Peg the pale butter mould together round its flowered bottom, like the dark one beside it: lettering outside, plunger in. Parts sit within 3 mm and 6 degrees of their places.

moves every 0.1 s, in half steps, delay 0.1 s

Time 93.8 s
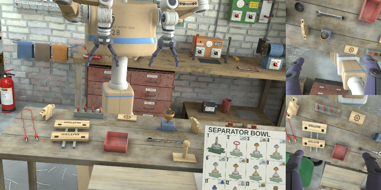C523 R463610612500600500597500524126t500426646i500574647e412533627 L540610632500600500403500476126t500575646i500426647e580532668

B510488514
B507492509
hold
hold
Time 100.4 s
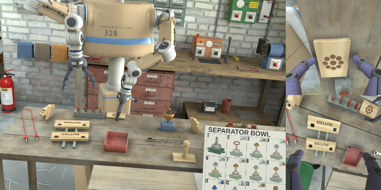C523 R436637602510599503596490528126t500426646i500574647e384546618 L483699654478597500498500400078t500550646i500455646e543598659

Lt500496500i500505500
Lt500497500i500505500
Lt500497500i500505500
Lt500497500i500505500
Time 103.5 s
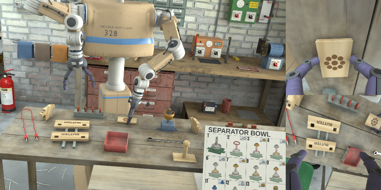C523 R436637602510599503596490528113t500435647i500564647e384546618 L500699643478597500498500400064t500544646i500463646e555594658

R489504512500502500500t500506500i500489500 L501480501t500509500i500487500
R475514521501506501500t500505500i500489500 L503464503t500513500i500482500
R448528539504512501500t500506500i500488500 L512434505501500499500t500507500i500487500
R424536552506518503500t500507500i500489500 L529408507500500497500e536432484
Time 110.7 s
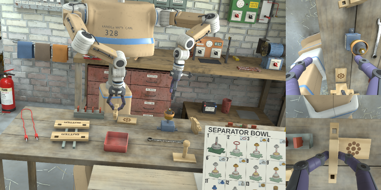C523 R481683642500599515600501496011t500485645i500514646e436587621 L558658652490599498498498400093t500555646i500445646e601558680

hold
R497502503501500499500
R500510503
R500516503501500499500
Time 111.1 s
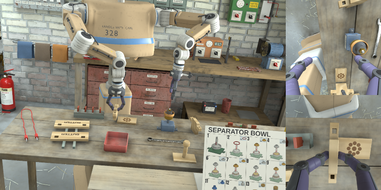C523 R481684642500599516600500496011t500485645i500514646e436587621 L558658652490599498498498400093t500555646i500445646e601558680

R500516503501500499500
R501514501
R501508501
R500504503
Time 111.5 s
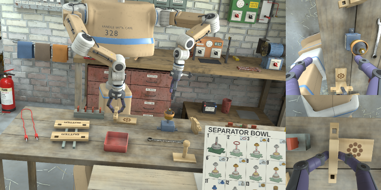C523 R482688642501599517600500497011t500485645i500514646e436590622 L558658652490599498498498400093t500555646i500445646e601558680

hold
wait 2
Rt500511496i500485494 Lt500485500i500512500
R497496500t500499500i500499500
R497494500t500498500i500502500 Li500512500
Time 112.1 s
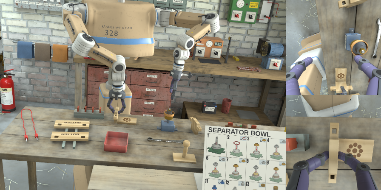C523 R482688643501599516600500496012t500485645i500514646e437590622 L558658652490599498498498400088t500552646i500447647e601558679

R496492502t500496500i500504500 L499498501t500496500i500512500
R496482502t500490500i500511500 L507500495499506499500i500512500
R496468502t500487500i500513500 L519504488499518499500t500498500i500510500
R490438496499500499500t500491500i500510500 L539508473497536497500t500496500i500505500
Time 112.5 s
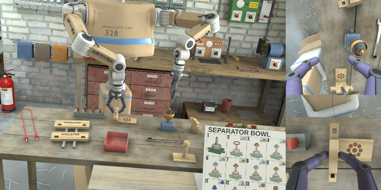C523 R482686643501599516600500497022t500480646i500518646e436589622 L559658652490600498496497400061t500540646i500463647e601558680

R474416490497500497500t500497500i500505500e466442469 L555512461495550493500t500495500i500503500e502514504
R450418475496500496500 L563512458495560493500t500495500e501510499
R426434465493500496500 L563512458495564493500t500495500
R412452457493502496500 L559512457495564493500t500498500i500503500e491506486
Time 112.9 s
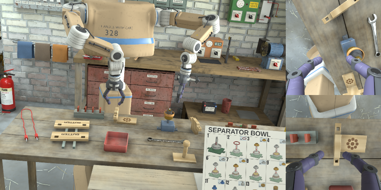C523 R476672639503599514600497496040t500472646i500528647e428579616 L570661644492600499463496407051t500536646i500468647e602560680

R403464454494502497500 L559514460495566493500t500494499i500511498e487516485
R403472454494500497500 L555514461497564494500t500497499i500505499e486514479
R403476451493500496500 L557518462498566493500t500499500i500498500e479524475
R403480451494500497500 L550528467498566493500e475528471
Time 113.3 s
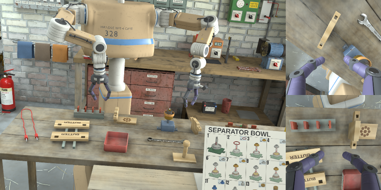C523 R457663629506599508600494496039t500472646i500528647e406572612 L583665635496600500424496435038t500530645i500475646e600562677

R406482454494500497500 L540538474498562493500e475538474
R419480461 L525542482497548494500
R438482470496500499500 L512542492498532496500
R461486483 L504530498499516499500
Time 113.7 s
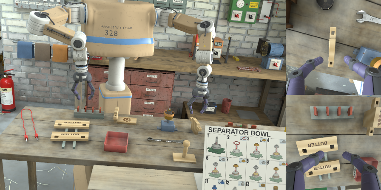C523 R438659619509599504600491496039t500472646i500528647e383567616 L593673629499600500404499473045t500531646i500470646e595569672

R478490491 L500516503
hold
R497498500500502500500
hold
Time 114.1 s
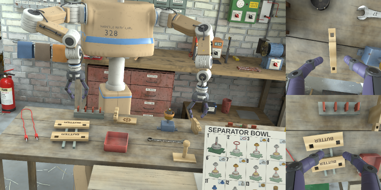C523 R432658616510599503599491496039t500472646i500528647e377566618 L593678628500600500402500480045t500531646i500470646e594572671

R500498503
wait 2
L497498503
R502498504
hold
